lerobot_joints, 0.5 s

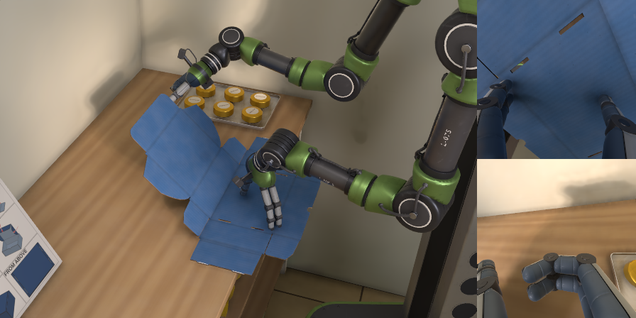R joints 28 12 86 60 -75 54, 662 -385 141, 73 -6 -68, -20 -97 -12, 59, tips 0 -98 132, 12 -22 97, -12 -22 98. L joints -35 -3 96 18 -58 152, 412 -49 16, 0 1 -100, 51 -86 -1, 126, tips 0 75 145, 12 -74 146, -12 -74 146. Torso joints 690. Base. Camera 524 1234 1094, -3 -81 -59, -100 2 4
{"right_j1.pos": 28.4, "right_j2.pos": 12.2, "right_j3.pos": 85.9, "right_j4.pos": 59.8, "right_j5.pos": -74.6, "right_j6.pos": 53.9, "right_grip.pos": 47, "right_thumb_x.pos": 0.0, "right_thumb_y.pos": -98.1, "right_thumb_z.pos": 131.7, "right_index_x.pos": 11.5, "right_index_y.pos": -21.6, "right_index_z.pos": 97.2, "right_middle_x.pos": -11.5, "right_middle_y.pos": -21.7, "right_middle_z.pos": 97.6, "left_j1.pos": -35.3, "left_j2.pos": -2.8, "left_j3.pos": 96.4, "left_j4.pos": 17.7, "left_j5.pos": -57.8, "left_j6.pos": 151.5, "left_grip.pos": 100, "left_thumb_x.pos": 0.0, "left_thumb_y.pos": 75.1, "left_thumb_z.pos": 145.3, "left_index_x.pos": 11.5, "left_index_y.pos": -74.0, "left_index_z.pos": 146.5, "left_middle_x.pos": -11.5, "left_middle_y.pos": -73.9, "left_middle_z.pos": 146.3, "t1.pos": 690.0, "forward.pos": 0.0, "left.pos": 0.0, "turn_left.pos": 0.0}

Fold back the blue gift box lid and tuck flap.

{"right_j1.pos": 27.2, "right_j2.pos": 19.8, "right_j3.pos": 67.1, "right_j4.pos": 60.5, "right_j5.pos": -69.0, "right_j6.pos": 48.0, "right_grip.pos": 52, "right_thumb_x.pos": 0.0, "right_thumb_y.pos": -103.7, "right_thumb_z.pos": 126.4, "right_index_x.pos": 11.5, "right_index_y.pos": -21.4, "right_index_z.pos": 97.2, "right_middle_x.pos": -11.5, "right_middle_y.pos": -21.8, "right_middle_z.pos": 97.3, "left_j1.pos": -32.9, "left_j2.pos": -3.4, "left_j3.pos": 101.1, "left_j4.pos": 17.8, "left_j5.pos": -63.8, "left_j6.pos": 150.5, "left_grip.pos": 97, "left_thumb_x.pos": 0.0, "left_thumb_y.pos": 69.5, "left_thumb_z.pos": 147.4, "left_index_x.pos": 11.5, "left_index_y.pos": -70.6, "left_index_z.pos": 147.9, "left_middle_x.pos": -11.5, "left_middle_y.pos": -71.8, "left_middle_z.pos": 147.6, "t1.pos": 689.7, "forward.pos": 0.2, "left.pos": 0.1, "turn_left.pos": 0.0}
